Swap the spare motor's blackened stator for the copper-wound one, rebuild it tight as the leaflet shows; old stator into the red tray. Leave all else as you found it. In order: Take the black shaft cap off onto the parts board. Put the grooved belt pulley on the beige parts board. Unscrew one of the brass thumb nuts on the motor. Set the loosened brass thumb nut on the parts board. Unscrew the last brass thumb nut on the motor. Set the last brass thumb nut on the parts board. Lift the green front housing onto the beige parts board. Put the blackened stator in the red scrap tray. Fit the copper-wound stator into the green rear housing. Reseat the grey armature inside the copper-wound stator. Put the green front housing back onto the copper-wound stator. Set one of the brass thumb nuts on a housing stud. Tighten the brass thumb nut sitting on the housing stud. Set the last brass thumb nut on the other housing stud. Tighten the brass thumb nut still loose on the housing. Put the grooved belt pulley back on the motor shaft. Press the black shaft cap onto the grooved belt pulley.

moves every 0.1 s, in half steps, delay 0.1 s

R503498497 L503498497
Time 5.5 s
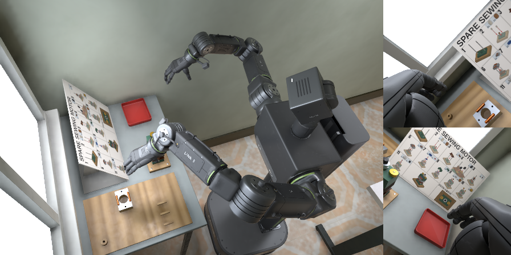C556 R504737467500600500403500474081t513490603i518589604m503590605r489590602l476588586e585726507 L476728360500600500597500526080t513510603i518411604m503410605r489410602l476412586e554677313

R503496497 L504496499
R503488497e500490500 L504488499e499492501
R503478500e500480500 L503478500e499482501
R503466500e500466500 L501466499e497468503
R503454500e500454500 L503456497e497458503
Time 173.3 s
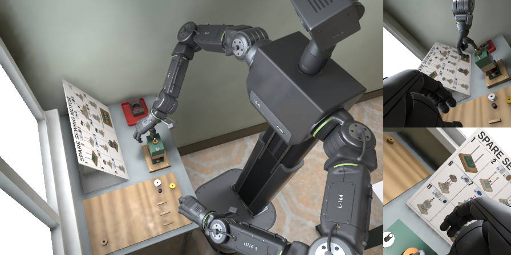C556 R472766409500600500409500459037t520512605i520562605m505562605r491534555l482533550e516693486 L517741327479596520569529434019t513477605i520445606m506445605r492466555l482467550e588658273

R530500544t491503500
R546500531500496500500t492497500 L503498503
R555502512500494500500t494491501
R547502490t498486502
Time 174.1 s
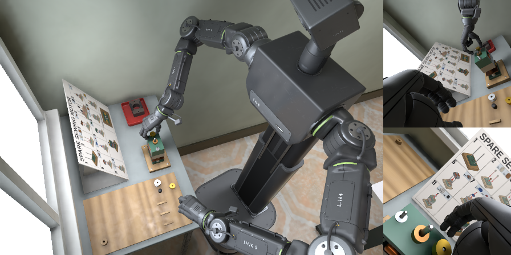C556 R478767412499600500411499455036t509514604i520562605m505562605r491534555l482533550e518691489 L517741328479596520569529434019t513477605i520445606m506445605r492466555l482467550e588658273

R453498493500496500500t503505500
R462498513t501510499
R478500531501496501500t496511499
R502500544501496501500t492509499
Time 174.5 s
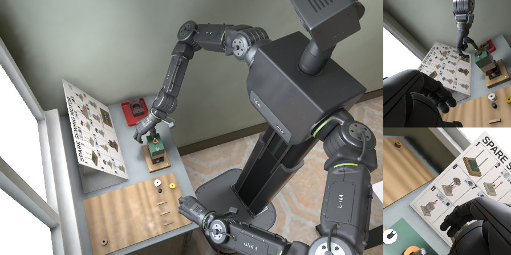C556 R472767409500600499411500453038t520511605i520562605m505562605r491534555l482533550e516693486 L516741327479596520569529434019t513477605i520445606m506445605r492466555l482467550e588658273

R526500545500494500500t491504500
R546500536t491498500
R555502518500496500500t493492501
R552502504500496500500t497486502
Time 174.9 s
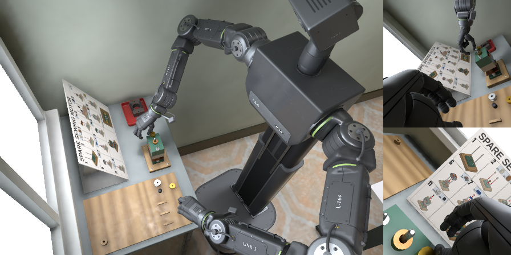C556 R473766415500600500413500452020t511530602i520562605m505562605r491534555l482533550e517688490 L516741328479596520569529434019t513477605i520445606m506445605r492466555l482467550e589658273

R537500497t502484503
Rt505489502
Rt504497501
R503500500t503502500
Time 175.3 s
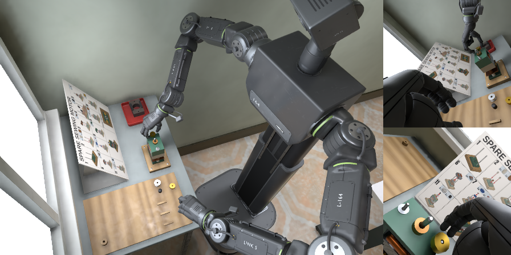C556 R479767415499600500413499450035t509515604i520562605m505562605r491534555l482533550e519687492 L516741328479596520569529434019t513477605i520445606m506445605r492466555l482467550e588658273

Rt502503500
hold
hold
hold
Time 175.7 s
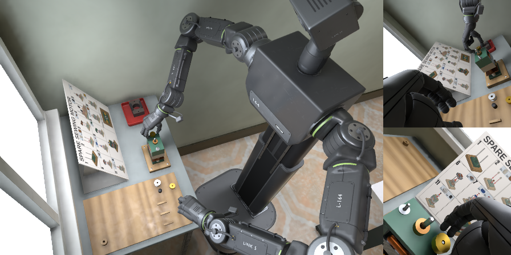C556 R479767415500600500413500450033t512516605i520562605m505562605r491534555l482533550e519687492 L516741328479596520569529434019t513477605i520445606m506445605r492466555l482467550e588658273

R504500501
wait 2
R503498500
R503498500
hold
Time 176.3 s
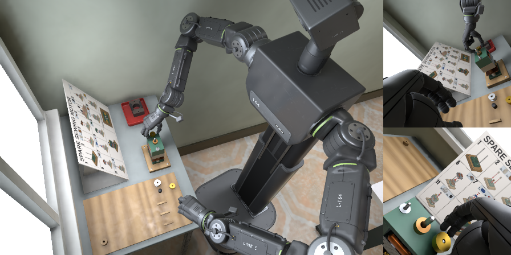C556 R480767415500600500413500450033t512516605i520562605m505562605r491534555l482533550e519687492 L516741328479596520569529434019t513477605i520445606m506445605r492466555l482467550e588658273

R503498497
R500498483500498500500
R494498466500496500500
R480498458500492500500e484524470
R467498459500492500500
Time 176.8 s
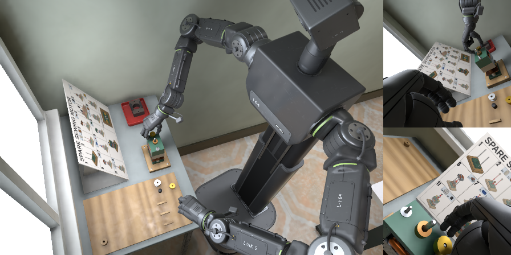C556 R479767412500600500414500449033t512516605i520562605m505562605r491534555l482533550e518690489 L516741328479596520569529434019t513477605i520445606m506445605r492466555l482467550e588658273

R456498479500492500500
R455498498499492501500
R466498523499492501500t497505499
R483500540500492503500t494505499
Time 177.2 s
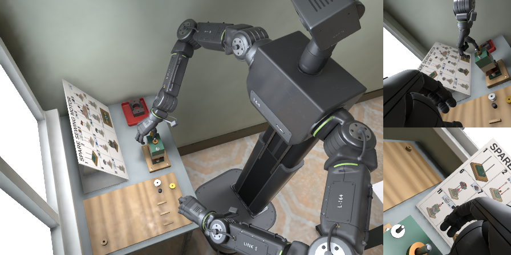C556 R474767408500600500416500445036t518513605i520562605m505562605r491534555l482533550e515691486 L516741327479596520569529434019t513477605i520445606m506445605r492466555l482467550e588658273

R510500549500492500500t492503499
R533502546500492500500t492498500
R550502529500492500500t494493501
R555500507500492500500t497490502
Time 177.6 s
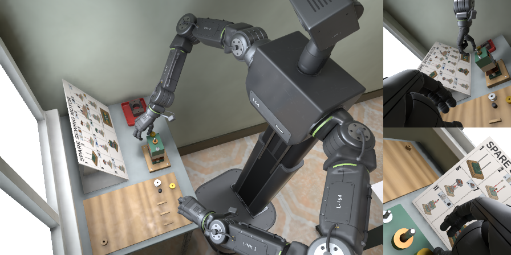C556 R472767414500600500419499442024t511526602i520562605m505562605r491534555l482533550e516686490 L516741328479596520569529434019t513477605i520445606m506445605r492466555l482467550e588658273

R544498481500492500500t501490502
R522498463500492500500t502495501
R495500453500492500500t504499500
R476500456500492500500t503502500
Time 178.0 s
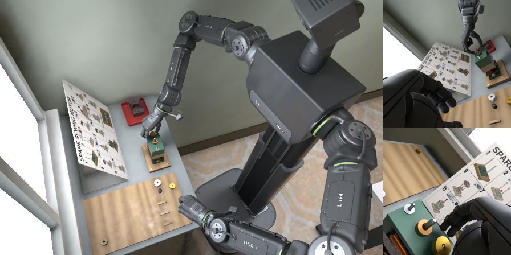C556 R479767413499600499421499438035t509515605i520562605m505562605r491534555l482533550e517686491 L516741328479596520569529434019t513477605i520445606m506445605r492466555l482467550e588658273

R462498473500492500500
R455498492500492500500t501506499
R463498517500492500500t499507499
R478498537500492500500t494507499
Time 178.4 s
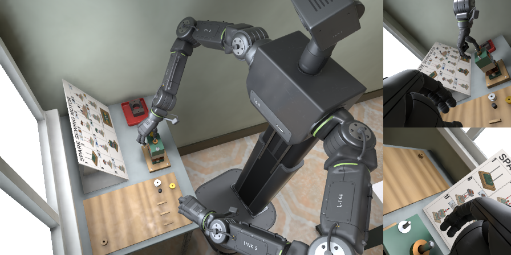C556 R475767408500600500424500435037t518512605i520562605m505562605r491534555l482533550e515690487 L516741328479596520569529434019t513477605i520445606m506445605r492466555l482467550e588658273

R503500548500492500500t492503500
R526500551501492501500t492499500
R546502536501490501500t493494501
R554502516500490500500t497489502
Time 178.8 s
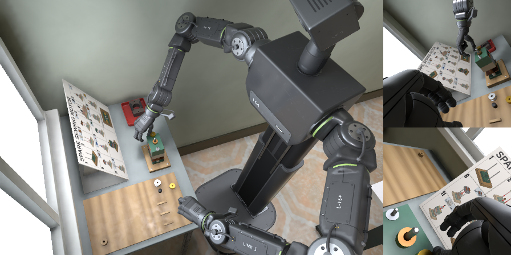C556 R473767413500600500427500432022t512527603i520562605m505562605r491534555l482533550e515685490 L516741327479596520569529434019t513477605i520445606m506445605r492466555l482467550e588658273

R545500488500492500500t500488502
R529498464500492500500t503491501
R504498453500492500500t503498500
R483500452500492500500t503501500
